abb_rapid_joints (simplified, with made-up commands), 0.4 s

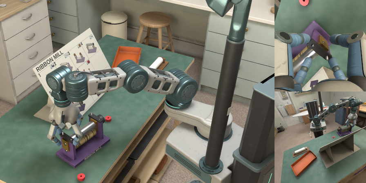R joints -20 -61 54 37 69 90 4, 357 512 120, 0 0 -100, 99 16 0, 67, tips 0 -44 157, 42 0 157, 0 42 157, -42 0 156. Torso joints 509. Base. Camera -579 1028 1090, 59 -55 -59, -67 -74 2
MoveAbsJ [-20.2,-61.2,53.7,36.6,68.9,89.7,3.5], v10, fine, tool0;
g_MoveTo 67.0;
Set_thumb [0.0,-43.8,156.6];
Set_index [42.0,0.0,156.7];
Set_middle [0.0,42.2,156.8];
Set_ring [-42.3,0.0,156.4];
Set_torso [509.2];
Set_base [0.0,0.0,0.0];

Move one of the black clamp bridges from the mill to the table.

MoveAbsJ [-20.0,-61.4,53.8,36.4,69.0,89.8,3.4], v10, fine, tool0;
g_MoveTo 47.6;
Set_thumb [0.0,-26.7,152.4];
Set_index [19.5,0.0,150.5];
Set_middle [0.0,18.3,149.6];
Set_ring [-20.5,0.0,150.2];
